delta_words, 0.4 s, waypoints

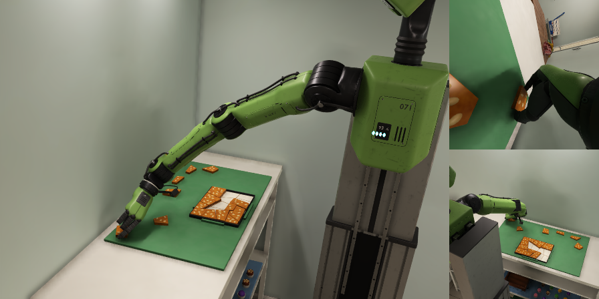R -267 745 1177, -58 81 0, -1 -1 -100, 37, tips 13 10 124, 15 80 125, 6 43 74, -10 40 66. Base. Camera 1618, 3 36 93, 100 -7 0

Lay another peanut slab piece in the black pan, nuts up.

R left 1 up 6 tipright 1 close 17t502506500i501494500m500500497r500500497 B500500500
